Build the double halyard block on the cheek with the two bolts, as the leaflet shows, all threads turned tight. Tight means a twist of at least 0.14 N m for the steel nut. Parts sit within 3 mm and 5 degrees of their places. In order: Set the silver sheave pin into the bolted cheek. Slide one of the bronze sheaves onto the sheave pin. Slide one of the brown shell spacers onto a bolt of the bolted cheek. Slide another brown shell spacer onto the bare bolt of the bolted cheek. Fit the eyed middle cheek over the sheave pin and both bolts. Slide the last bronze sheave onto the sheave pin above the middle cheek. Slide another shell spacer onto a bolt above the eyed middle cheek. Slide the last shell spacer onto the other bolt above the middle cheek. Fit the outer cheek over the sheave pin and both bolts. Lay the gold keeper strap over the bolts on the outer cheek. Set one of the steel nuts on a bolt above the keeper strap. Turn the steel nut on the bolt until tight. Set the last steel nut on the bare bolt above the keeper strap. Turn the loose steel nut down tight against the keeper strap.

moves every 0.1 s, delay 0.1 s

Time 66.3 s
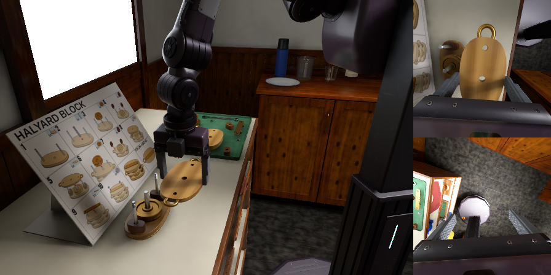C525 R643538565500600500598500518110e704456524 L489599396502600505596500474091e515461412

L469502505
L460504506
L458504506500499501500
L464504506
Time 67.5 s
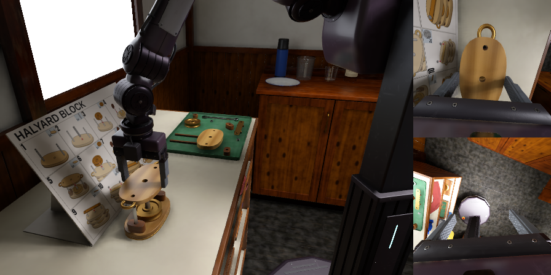C525 R643538565500600500598500518110e704456524 L465604400501600505597500475091e506471414

L501505499
L501506499
L501505499
hold
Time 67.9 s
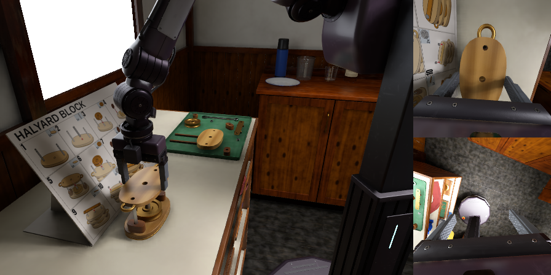C525 R643538565500600500598500518110e704456524 L465606400501600505596500474091e505473415

hold
hold
L501504499
L501509499
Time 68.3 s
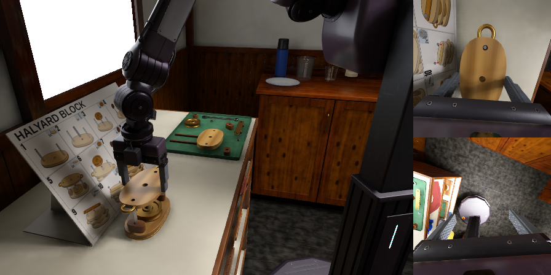C525 R643538565500600500598500518110e704456524 L464607400501600505596500474091e505473415

L501511499
L501513499
L501520499
L501523499
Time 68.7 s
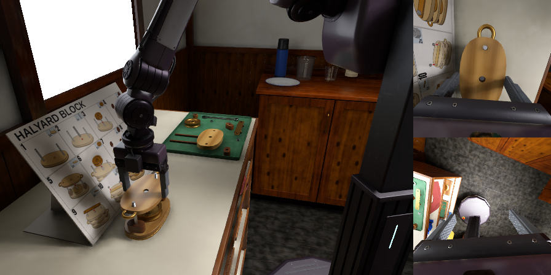C525 R643538565500600500598500518110e704456524 L465612400501600505597500474091e503478414

L501520499
L501512499
L501505499
hold
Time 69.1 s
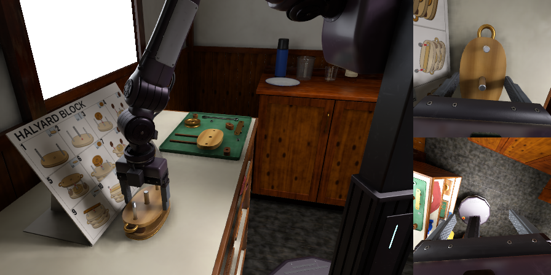C525 R643538565500600500598500518110e704456524 L465621400501600505596500474091e501485415

hold
hold
L500499499
hold
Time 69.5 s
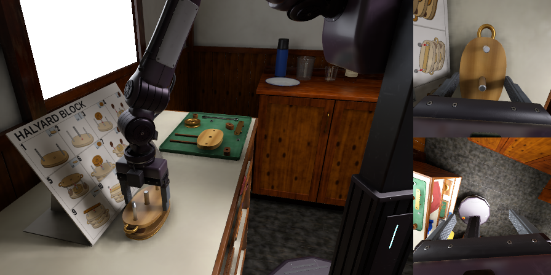C525 R643538565500600500598500518110e704456524 L465621400501600505596500474091e500485415

hold
hold
L501499499
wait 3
L501499499500500500510
hold
hold
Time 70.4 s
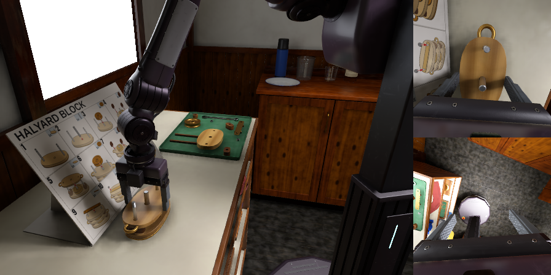C525 R643538565500600500598500518110e704456524 L465621400501600505597500474091e501485415

hold
hold
L501493499
L501483499
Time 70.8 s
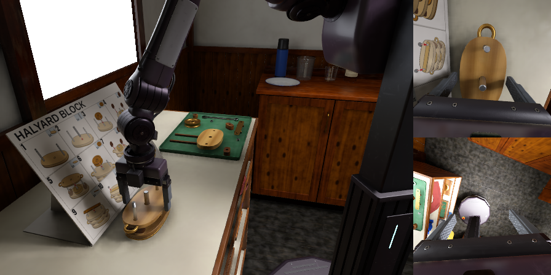C525 R643538565500600500598500518110e704456524 L464620400501600505597500474101e501485415

L502469499
L502456500
L503458512500499500500
L506472531500496500500
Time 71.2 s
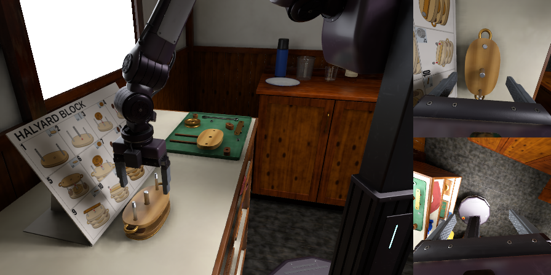C525 R643538565500600500598500518110e704456524 L465603401501600505597500475101e506470415

L507488545500493500500
L508499551500492499481
L508504553500492499500
L509505552500492500500
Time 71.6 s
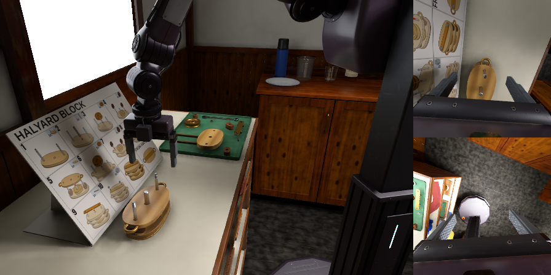C525 R643538565500600500598500518110e704456525 L467601420501600504599500484101e508466417

L510505552500492500500
L510505553500492500500
L509505553500492500500
L508505553500492500500
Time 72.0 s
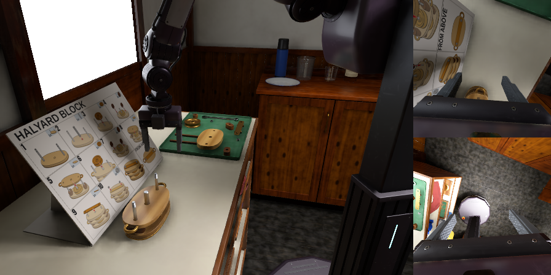C525 R643538565500600500598500518110e705456524 L471604447500600504600500498082e504469421

L509505553499492500500
L509504553499492500500
L509504552500492500500
L509504552500492500500
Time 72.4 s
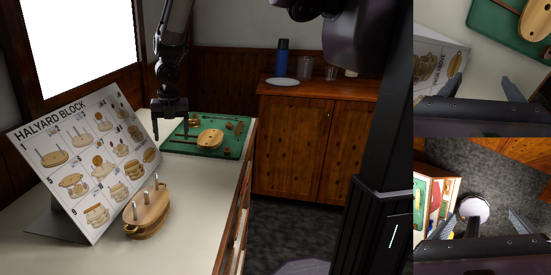C525 R643538565500600500598500518110e704456524 L474606468500600503600500509082e499476424

L509505553500491500500
L509505553500491500500
L509504553499492500500
L509504553499492500500
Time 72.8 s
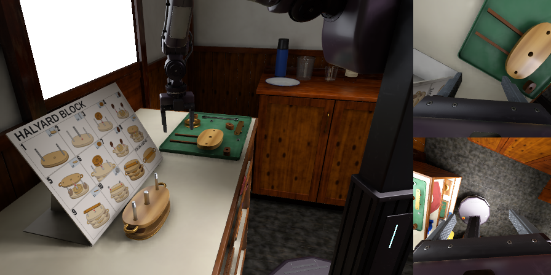C525 R643538565500600500598500518110e705456524 L478609495500600502597499524082e491493435

L509505553500492500500
L509505552500492500500
L509504552500492501500
L509504553500492501500
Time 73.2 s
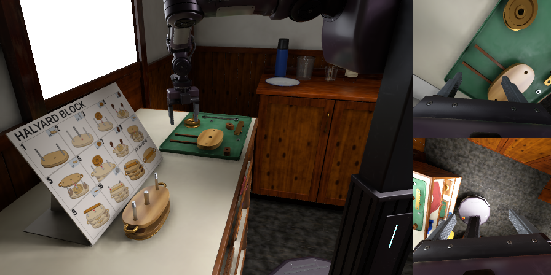C525 R643538565500600500598500518110e705456524 L482611518500600502593500536082e489510450

L510504553499492500500e508530549
L510504552499492500500e512525553
L508503551500493500500
L508504545500493500500
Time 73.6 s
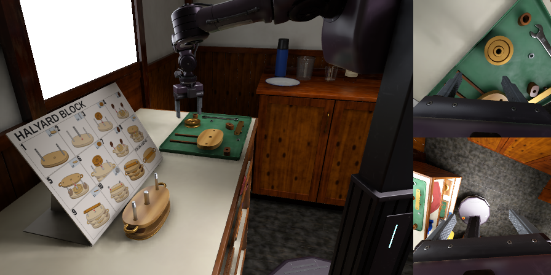C525 R643538565500600500598500518110e705456524 L485614542501600500588499547082e494522472

L506506533500494501500
L504510516
L502508505
hold
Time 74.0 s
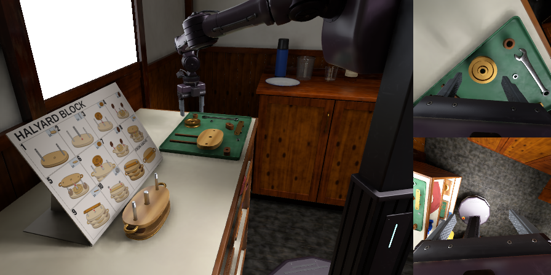C525 R643538565500600500598500518110e705456524 L487617552500600500586500552082e499526482

hold
hold
L502501499
L502507499
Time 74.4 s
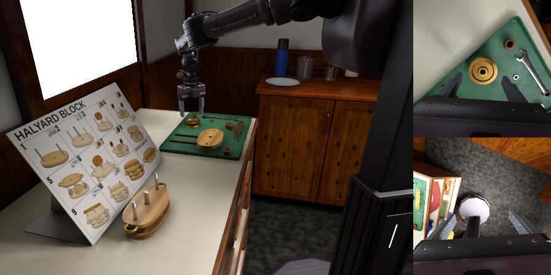C525 R643538565500600500598500518110e705456524 L487618552500600500586500551082e499526482

L503514499
L503519499
L502521499
L501517499
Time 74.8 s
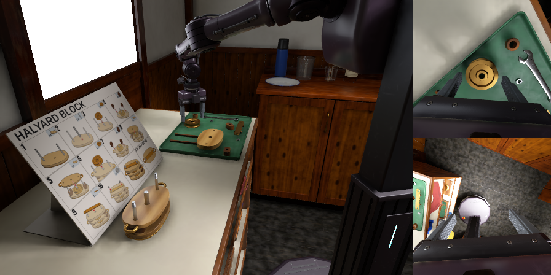C525 R643538565500600500598500518110e705456524 L487626552500600500586500551082e501529484

L502512499
L501505499
hold
hold
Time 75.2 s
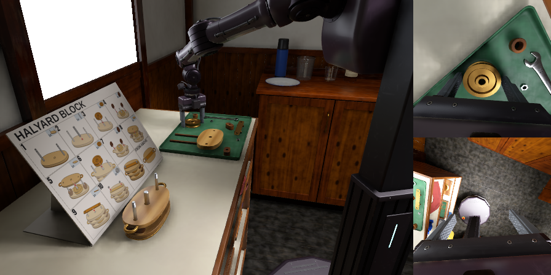C525 R643538565500600500598500518110e705456524 L487630552500600500586500551082e502531485

L502498499500500500460
L502499499500500500460
L501499499500500500460
hold
L502498499501500500460
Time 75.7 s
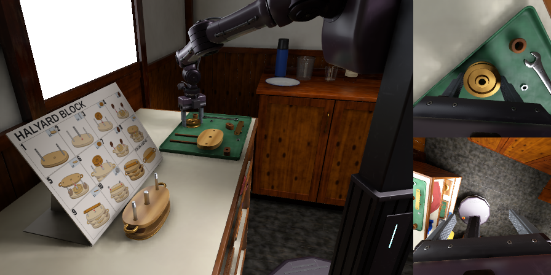C525 R643538565500600500598500518110e705456524 L487630552500600500586500551071e502531485

L502498499501500500490
L502498499500500500490
L502494499500500500490
L502488499
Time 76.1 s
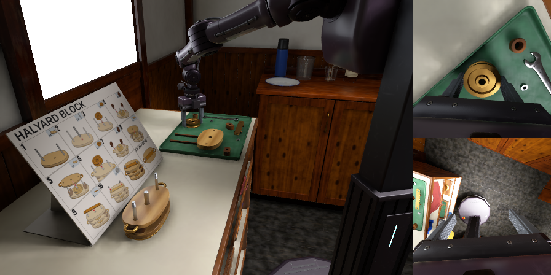C525 R643538565500600500598500518110e705456524 L487629552500600500586500551070e502530485

L501481499
L501476499
L501477498
L501483498
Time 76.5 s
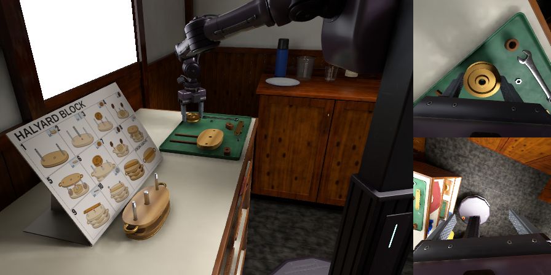C525 R643538565500600500598500518110e705456524 L487621552500600500586500551070e500527482

L501490499
hold
hold
L500496489
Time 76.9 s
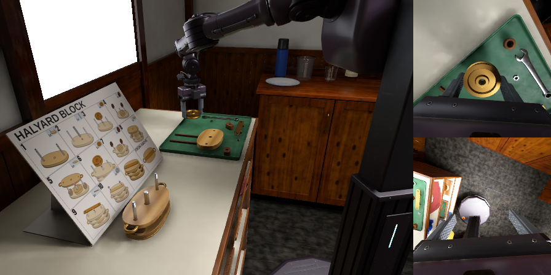C525 R643538565500600500598500518110e705456524 L487619552500600500586500551070e499527482

L498494477500501500500
L495492463500503500500
L495491452500504500500
L494491447500504500500
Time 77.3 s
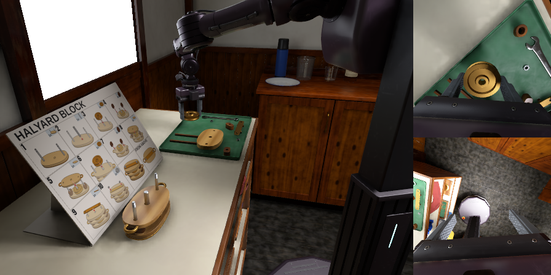C525 R643538565500600500598500518110e705456524 L485617537500600500588500548070e493522468

L494491448500504500500
L494491449500504500500
L494491448500504500500
L493491448500505499500
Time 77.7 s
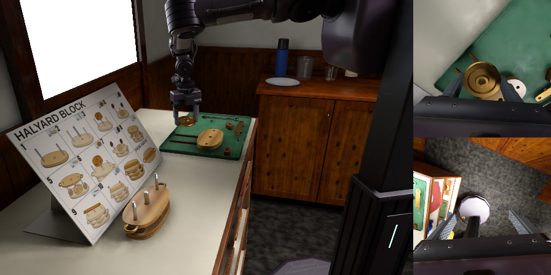C525 R643538565500600500598500518110e705456524 L482614515500600501590500543070e489509449

L493490448500505499500
L494490448500504500500
L494491447500504500500e507467475
L493491447500504500500e510469475
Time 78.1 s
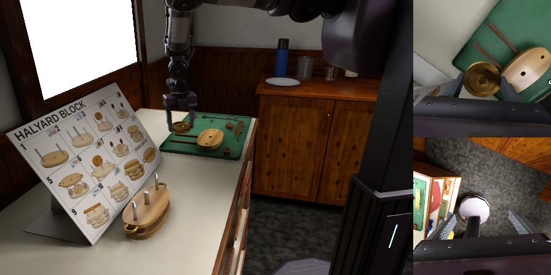C525 R643538565500600500598500518110e705456524 L479611495500600501593500537070e490496439

L493490448500504501500e511470481
L494491447499504500500
L493490448500504500500
L493491448500504500500
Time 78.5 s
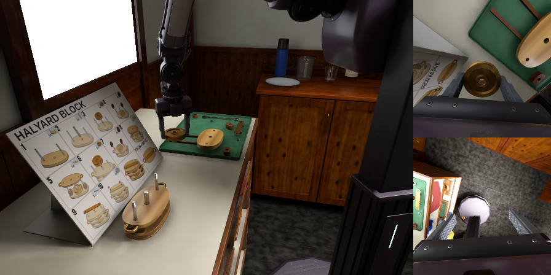C525 R643538565500600500598500518110e705456524 L475607469500600501595500530070e497478427

L494491448500504500500
L494491448500504500500
L493491447500504501500
L493491447499504501500
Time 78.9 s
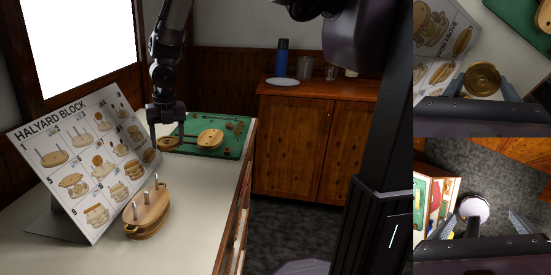C525 R643538565500600500598500518110e705456524 L472605449500600501597499525070e501471423

L493492448499504500500
L494494448500504500500
L494496448500504500500
L494497447500504500500
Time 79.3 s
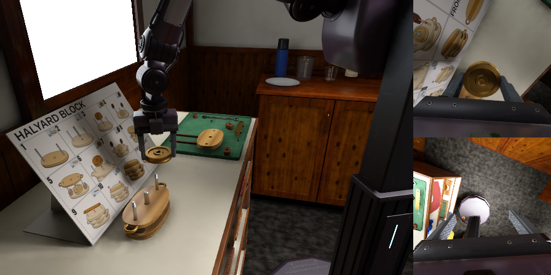C525 R643538565500600500598500518110e705456524 L468602423500600500598500518070e506466420

L493498448500504501500
L494499452500504501500
L495500459500504500500
L497504473
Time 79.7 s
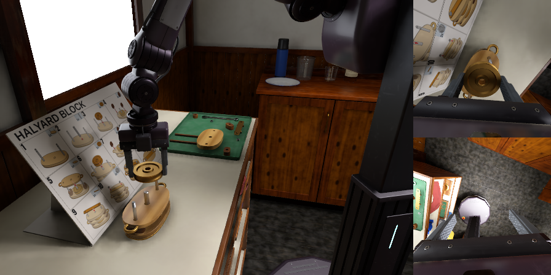C525 R643538565500600500598500518110e705456524 L465603403500600501599500511070e506468418

L500508488
L501505496
hold
hold
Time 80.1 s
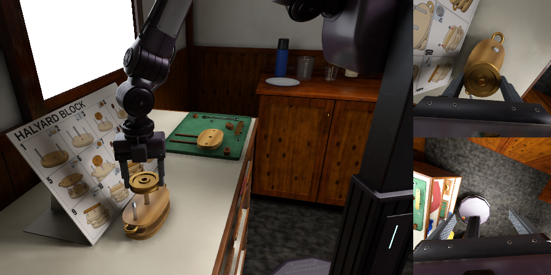C525 R642538565500600500598500518110e704456525 L464606400500600500599500511070e504471417

hold
L502503499
L502509499
L501510499
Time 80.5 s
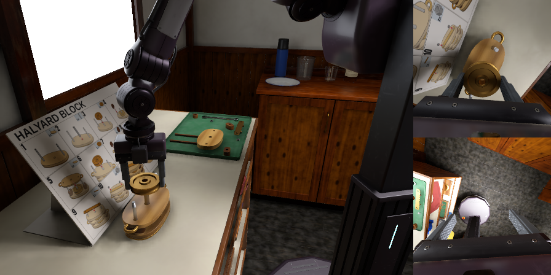C525 R643538565500600500598500518110e705456524 L465608400500600501599500511070e504473417

L501508499
L501506500
L501506499
L502512499
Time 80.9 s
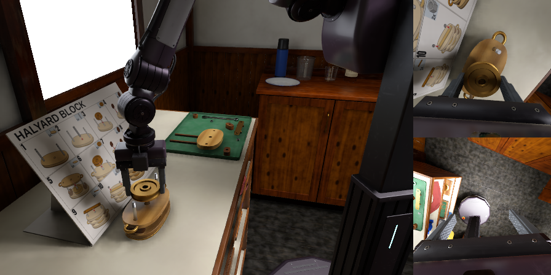C525 R643538565500600500598500518110e705456524 L465612399500600500599500511070e502476417

L501518500
L501516499
L501509499
L501503499
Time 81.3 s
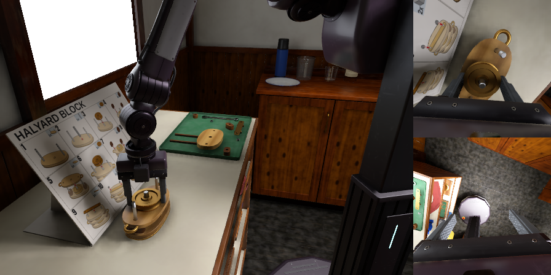C525 R642538565500600500598500518110e705456525 L464619400500600500599500511070e499482418

hold
hold
hold
L501498499500500500500
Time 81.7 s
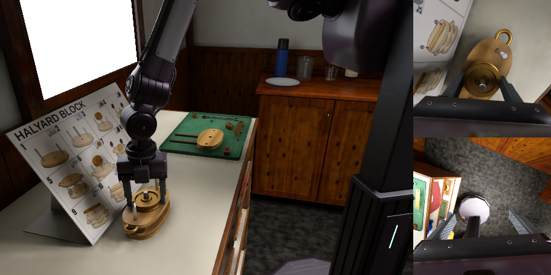C525 R643538565500600500598500518110e705456525 L465619399500600500599500511070e499483418

hold
hold
hold
L501500499500500500511
hold
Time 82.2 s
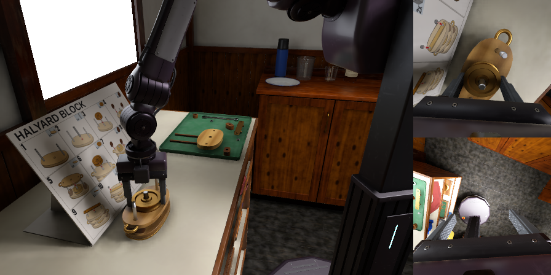C525 R643538565500600500598500518110e705456525 L464619399500600500599500511070e499483418

hold
hold
hold
hold
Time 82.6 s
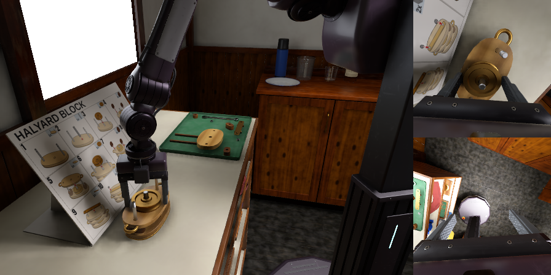C525 R643538565500600500598500518110e704456525 L464619399500600500599500511081e499483418

L501498500
L502490500
L503480499
L502466499
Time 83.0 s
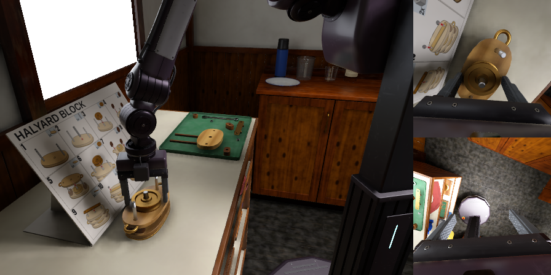C525 R643538565500600500598500518110e704456525 L465615399500600500599500511081e501479418

L503455502501501500500
L509463517501504500500
L516480535500508500500
L521495546500511500500
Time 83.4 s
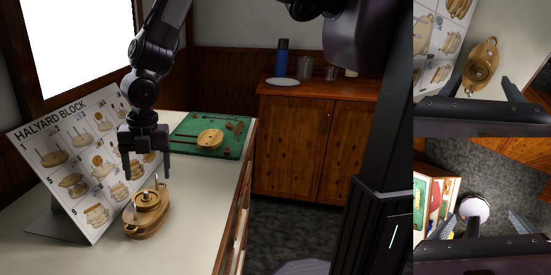C525 R643538565500600500598500518110e704456525 L467601405500600500600500507081e506467418

L522502549500512499471
L522505549500511499500
L523505548501511500500
L524504548501511500500
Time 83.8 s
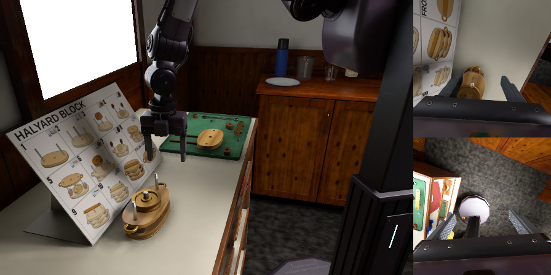C525 R642538565500600500598500518110e704456525 L478602429500600500599500487064e506462424

L524504548500511500500
L523504549500512500500
L523505549500512500500
L523505548500511500500
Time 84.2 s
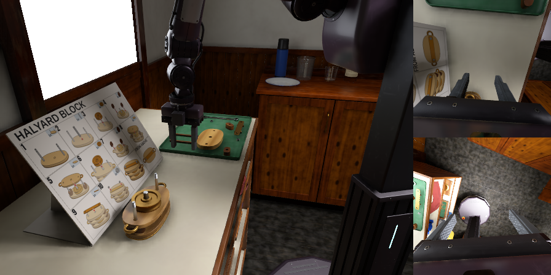C525 R643538565500600500598500518110e704456524 L487604451500600500595500470052e503465427

L523505548500511500500
L523504549501511500500
L523504549501511500500
L523504549500511500500
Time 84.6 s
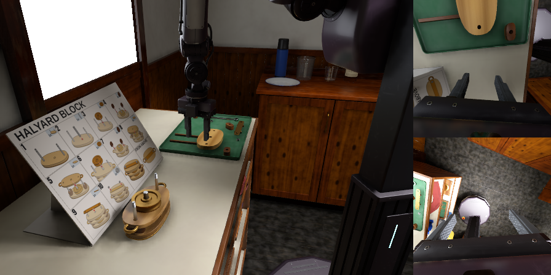C525 R643538565500600500598500518110e704456524 L497607473500600501589500454052e497474432

L523504549500511500500
L522504549500512500500
L522504549500512501500
L523505548500511501500
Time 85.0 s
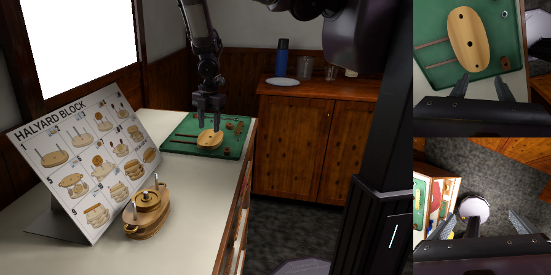C525 R643538565500600500598500518110e705456524 L505609493500600500580500440052e491487437

L523505548500511500500
L523504549501511500500
L523504549501511501500
L523504549500511501500e511546544
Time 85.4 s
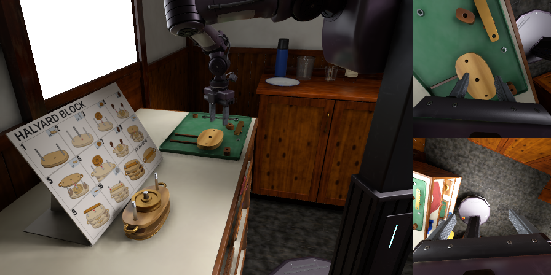C525 R643538565500600500598500518110e705456524 L516611517500600501568500426052e490517452

L524504548500511500500e514533550
L522504545500511500500e514519549
L520505541500510501500e513507547
L513507528501507501500e510500535
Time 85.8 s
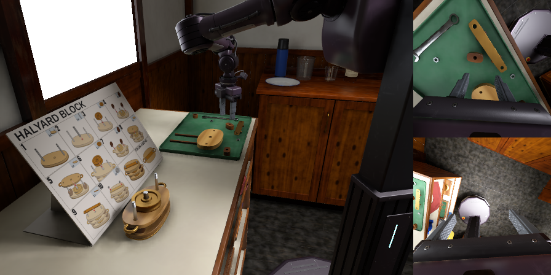C525 R643538565500600500598500518110e705456524 L525614538500600500554500416052e496526473

L507509513e506498519
L503507502e503499509
L501502499500500500500
hold
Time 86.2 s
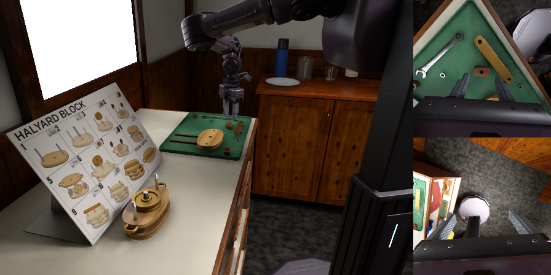C525 R643538565500600500598500518110e705456524 L527617541500600500552500415052e497526478

hold
L500506500
L500513500
L500517499
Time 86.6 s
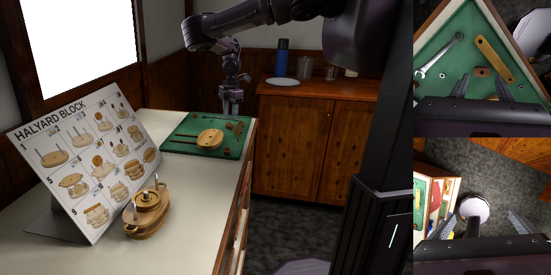C525 R643538565500600500598500518110e705456524 L527620542500600500552500415052e498527478

L500518499
L500515499
L501510499
L501504499
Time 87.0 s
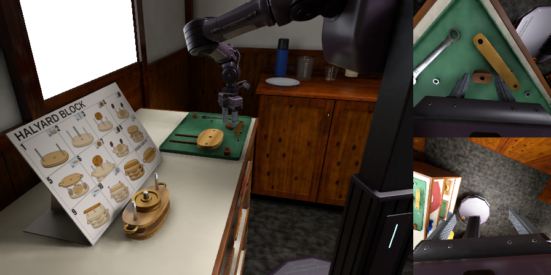C525 R643538565500600500598500518110e705456524 L527627542500600500552500415052e499529479

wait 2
L501499499500500500460
L501499499500500500460
L501499499501500500460
hold
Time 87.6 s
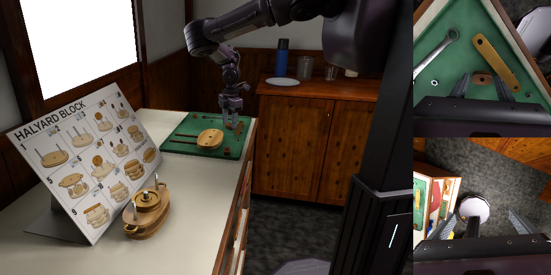C525 R643538565500600500598500518110e705456524 L527627542500600500552500415051e499530479

L500499499500500500460
L501499499500500500490
L501497500500500500490
L501493499500500500490
